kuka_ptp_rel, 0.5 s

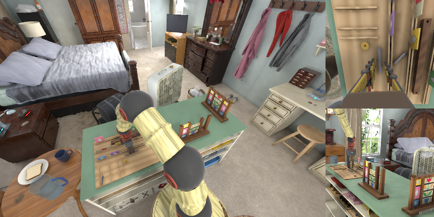R joints -4 20 38 92 0 29 -73, 563 33 58, 0 0 -100, 97 -23 0, 24. Torso joints 297. Base. Camera 43 141 953, 56 -45 -69, -63 -78 0

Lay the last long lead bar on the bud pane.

PTP_REL {A1 -0.14, A2 2.82, A3 1.09, A4 -1.49, A5 -0.01, A6 -2.42, A7 0.15}
